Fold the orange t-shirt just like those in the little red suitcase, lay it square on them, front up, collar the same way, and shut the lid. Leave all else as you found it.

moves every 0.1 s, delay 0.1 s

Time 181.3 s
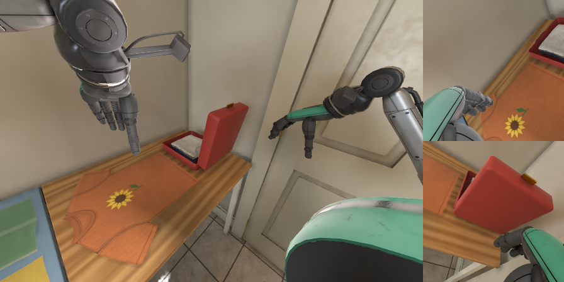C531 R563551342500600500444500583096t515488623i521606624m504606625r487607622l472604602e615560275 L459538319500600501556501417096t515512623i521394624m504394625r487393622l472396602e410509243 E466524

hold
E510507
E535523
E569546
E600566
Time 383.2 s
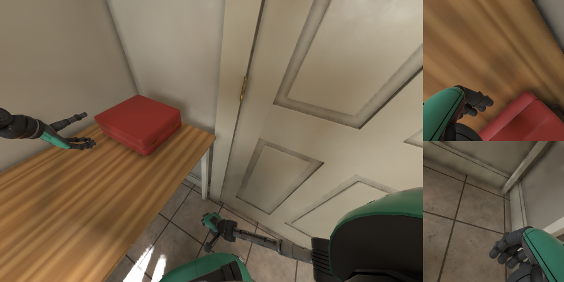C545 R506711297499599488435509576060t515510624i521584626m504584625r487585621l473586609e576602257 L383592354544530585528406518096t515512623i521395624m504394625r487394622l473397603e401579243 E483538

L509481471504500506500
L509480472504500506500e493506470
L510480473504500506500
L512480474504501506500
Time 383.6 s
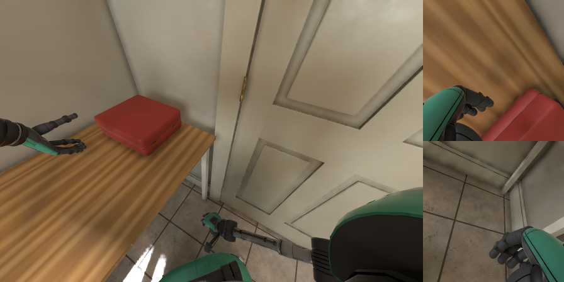C545 R506711297499599488435509576060t515510624i521584626m504584625r487585621l473586609e576602257 L386584343540529587537408514096t515512623i521396625m504393625r487393622l473397603e399583231 E483538

L513481475504500506500
L513483477504500506500
L513484479503500505500
L512486482503500504500
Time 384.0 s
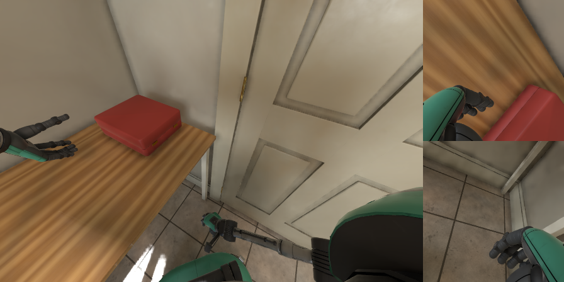C545 R506711297499599488435509576060t515510624i521584626m504584625r487585621l473586609e576602257 L391576332537527589545411509096t515512623i521396625m504393625r487393622l473397603e398585220 E483538

L511488485502500504500
L508493491
L503496497
hold
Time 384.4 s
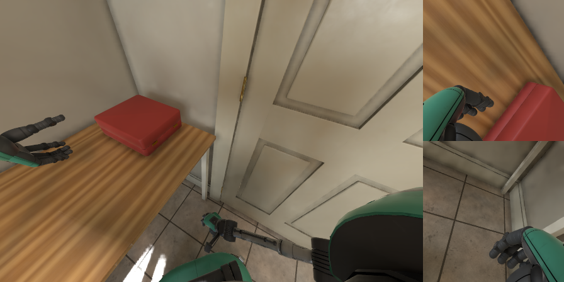C545 R506711297499599488435509576060t515510624i521584626m504584625r487585621l473586609e576602257 L395571326535527590550414506096t515512623i521396625m504393625r487393622l473397603e398586216 E483538

hold
hold
L500500500501500500500
hold
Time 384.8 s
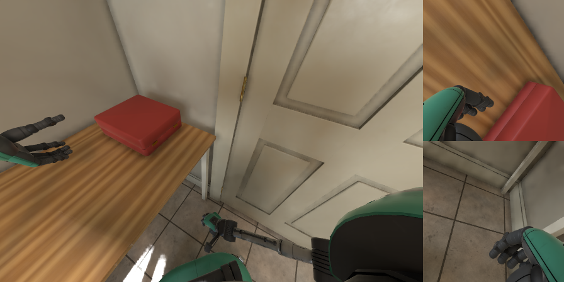C545 R506711297499599488435509576060t515510624i521584626m504584625r487585621l473586609e576602257 L395571326535527589550414506096t515512623i521396625m504393625r487393622l473397603e398586216 E483538

hold
hold
hold
hold
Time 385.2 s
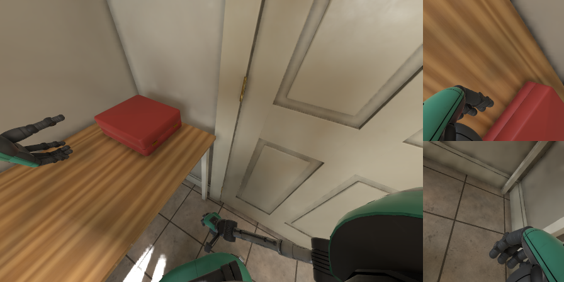C545 R506711297499599488435509576060t515510624i521584626m504584625r487585621l473586609e576602257 L395571326535526590550413506096t515512623i521396625m504393625r487393622l473397603e398586215 E483538

hold
hold
hold
hold
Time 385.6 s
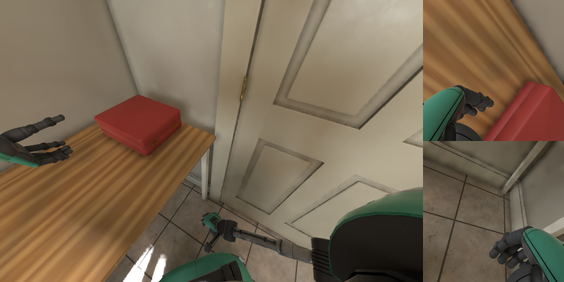C545 R506711297499599488435509576060t515510624i521584626m504584625r487585621l473586609e576602257 L395571326535526590550413506096t515512623i521396625m504393625r487393622l473397603e398586215 E483538

hold
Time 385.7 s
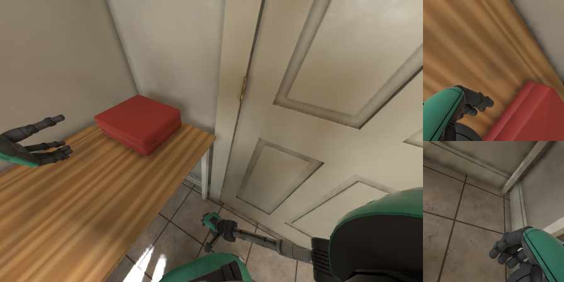C545 R506711297499599488435509576060t515510624i521584626m504584625r487585621l473586609e576602257 L395571326535526590550413506096t515512623i521396625m504393625r487393622l473397603e398586215 E483538

hold
hold
hold
hold
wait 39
done
